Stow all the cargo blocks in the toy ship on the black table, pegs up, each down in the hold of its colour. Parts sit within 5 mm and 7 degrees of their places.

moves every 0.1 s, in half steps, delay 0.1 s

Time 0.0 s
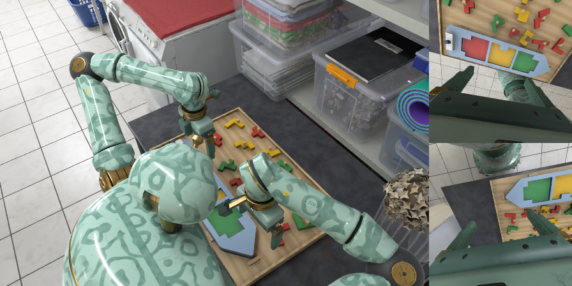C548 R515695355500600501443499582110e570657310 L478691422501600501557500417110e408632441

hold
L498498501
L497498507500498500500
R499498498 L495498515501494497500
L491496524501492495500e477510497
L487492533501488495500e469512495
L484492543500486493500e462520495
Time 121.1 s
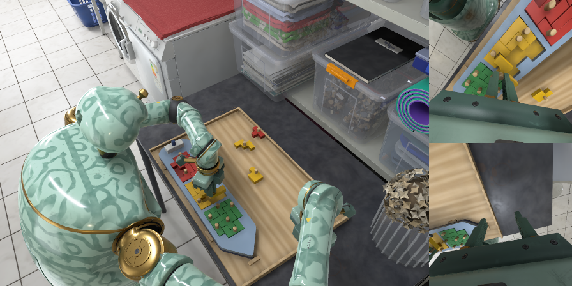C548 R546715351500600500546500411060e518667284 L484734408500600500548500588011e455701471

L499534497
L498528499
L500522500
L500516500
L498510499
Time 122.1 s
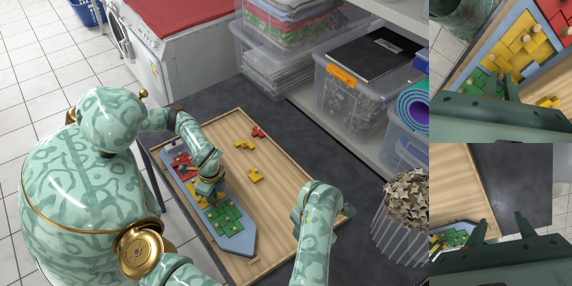C548 R546715351500600500546500411060e518667284 L484744408500600500548500588020e452708470

hold
L498490499
L497474501
L506462517500498500500e504474514
L521460544500496500500
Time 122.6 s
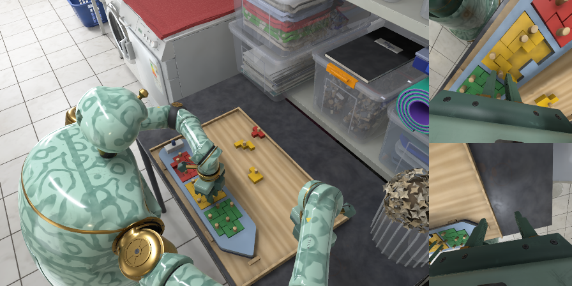C548 R546715351500600500546500411060e518667284 L484739410500600500548499588020e453705471

L532470569500492500506
L541484589500488500500
L545496598500486500500e468488546
L547500602500484500500
L547498602500484500500
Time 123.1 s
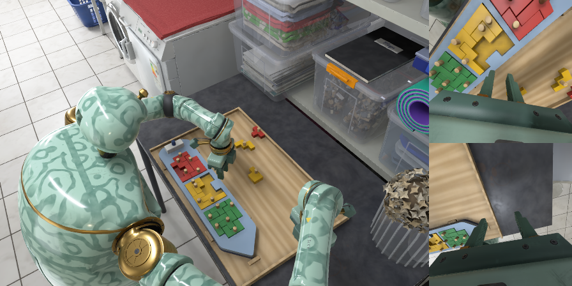C548 R546715351500600500546500411060e518667284 L496735433500600500537500593026e447700483

L547498602501484498500
L547500602501484498500
L546502603501484498500
L547508599501484498500
L545520591501484498500
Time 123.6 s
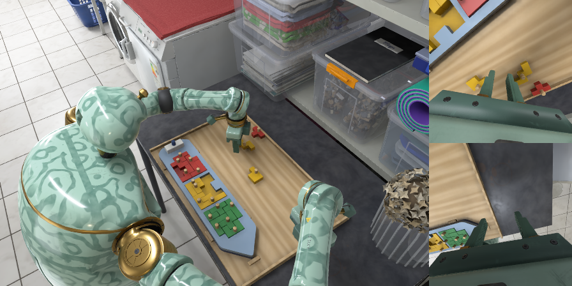C548 R546715351500600500546500411060e518667284 L508736461500600499523501597026e443701486

L533530570503486499500
L519536539503490499500e503530483
L507528516e498526487
hold
hold
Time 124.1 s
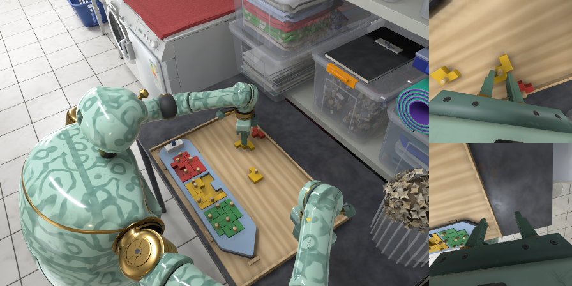C548 R546715351500600500546500411060e518667284 L513743472500600500515500599026e444705483

hold
hold
hold
L498510496
L499520495
L499518497
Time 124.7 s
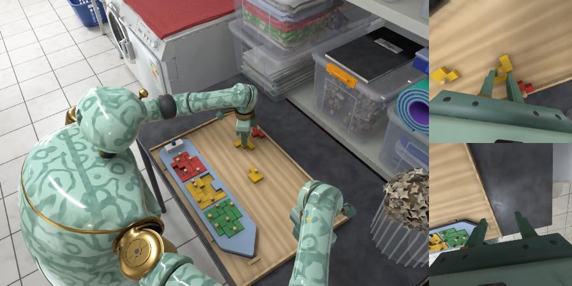C548 R546715351500600500546500411060e518667284 L513744472500600500516500599026e444707482

L498512499500498500475
L498506499
hold
hold
hold
hold
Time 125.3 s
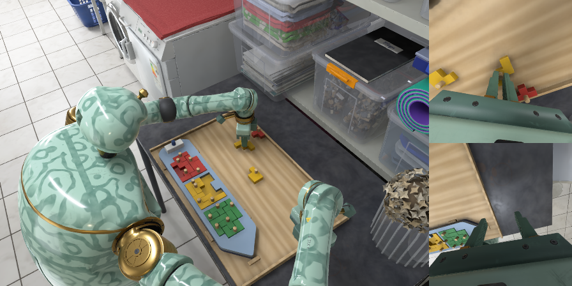C548 R546715351500600500546500411060e518667285 L513747471500600501515500599010e443708482

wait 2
L500498500
L498486499
L498466499498498499500
L493438492500488500500
L486422480500472500500
L479440469500446500500
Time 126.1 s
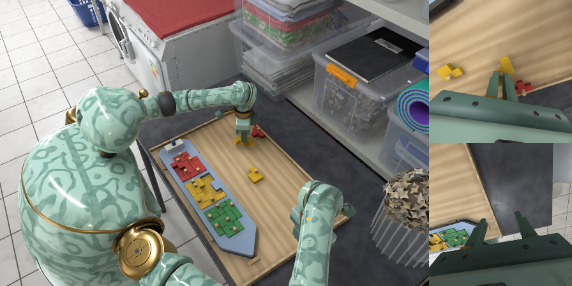C548 R546715351500600500546500411060e518667284 L512735469501600500504500600010e444700486

L472468456499424502500
L470488452499416502500
L469494450499414502500
L467496449499412502500e497474510
L469498450499412502500
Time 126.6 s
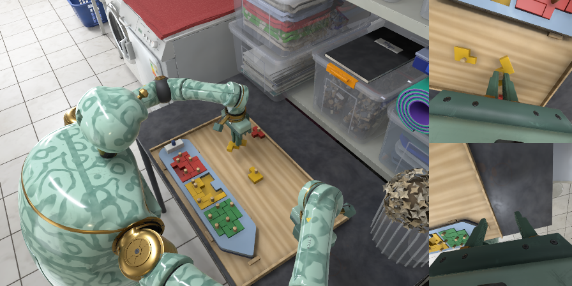C548 R546715351500600500546500411060e518667284 L504731457501600501433500575010e442690491

L469500450497412501500
L469500450497412501500
L469498450499412502500
L469498450499412502500
L469498450499414502500
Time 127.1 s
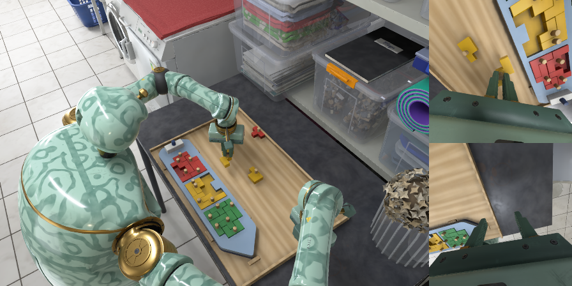C548 R546715351500600500546500411060e518667285 L496731443501600500400501500010e443681491

L469500450499414502500e512468491
L469500450499414502500e513470489
L469500450499412502500e515466486
L471500451500412500500e517462482
L470502452500414500500e517462480
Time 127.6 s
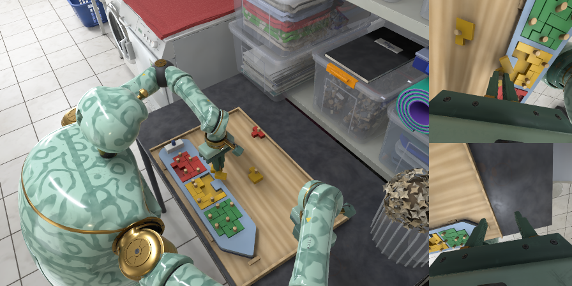C548 R546715351500600500546500411060e518668285 L488731429501600500432501426010e447671488

L472504453499418502500e518466478
L474508457499422502500e518474478
L482512471500442500500
L488510484500464500500
L494506494500482500500
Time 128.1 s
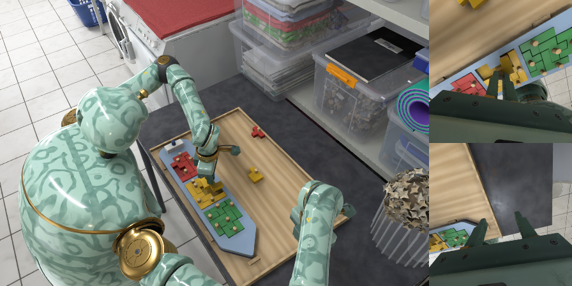C548 R546715351500600500546500411060e518668285 L483734420500600500486501401010e451665483

hold
hold
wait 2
L501512498
L501526498
L501530498498502499500
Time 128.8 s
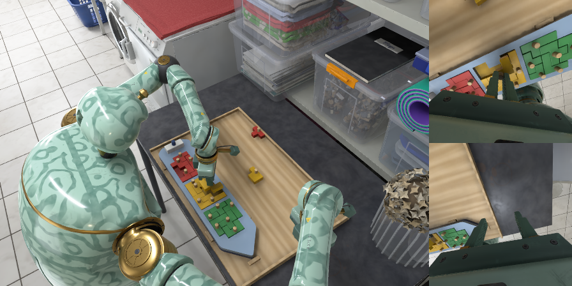C548 R546715351500600500546500411060e518668284 L483736419500600501489501401010e451667482

L500528500
L500524500500500500500
L498518499
L498508499
hold
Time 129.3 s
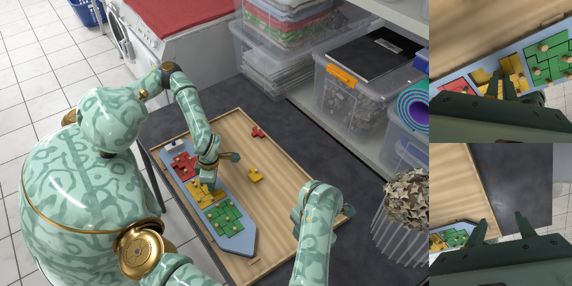C548 R546715351500600500546500411060e518668284 L483743419500600500488500401010e452671482

hold
L500502500500500500510
L500502500500500500509
hold
L498498499
L498490499
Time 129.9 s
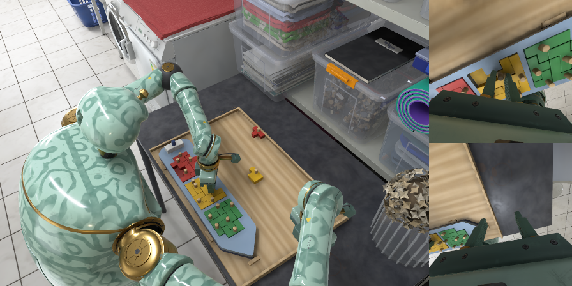C548 R546715351500600500546500411060e518668284 L483743419500600500488500401019e452672482

L500476500
L512464507500500500507
L536458518
L565468531
L588484540500498500500
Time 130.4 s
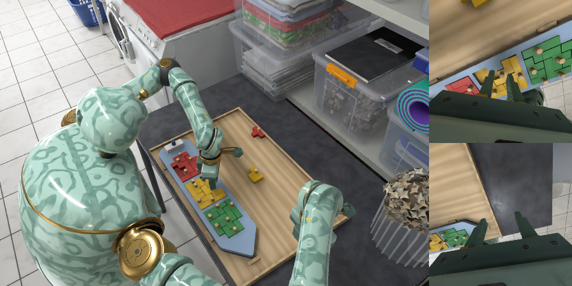C548 R546715351500600500546500411060e518668284 L489735422500600500488500401026e451667482

L598496546
L602502548501498498500
L597512547499498497500
L589526542499498497500
L564536530
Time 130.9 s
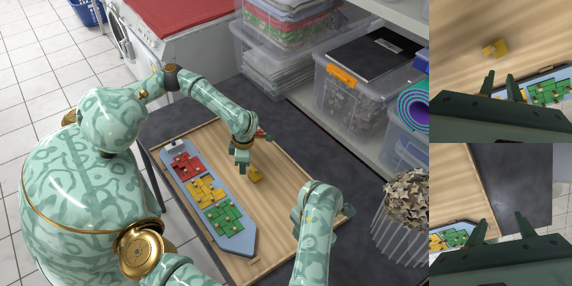C548 R546715351500600500546500411060e518668284 L515736435499600499490499400026e457673475

L533536515502498497500
L511526504
hold
L500502500
hold
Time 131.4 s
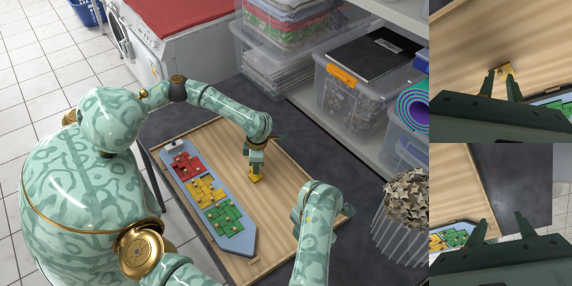C548 R546715351500600500546500411060e518668285 L522743438500600500491500400026e459678473

hold
L502510501
L502520501
L502518501
L499514502500500500474
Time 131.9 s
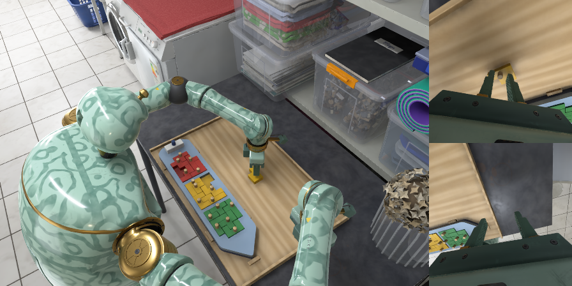C548 R546715351500600500546500411060e518668284 L522746438500600500491500400026e459680472

hold
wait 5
L500500500
L500498500
L498486499
L498466499500502500500
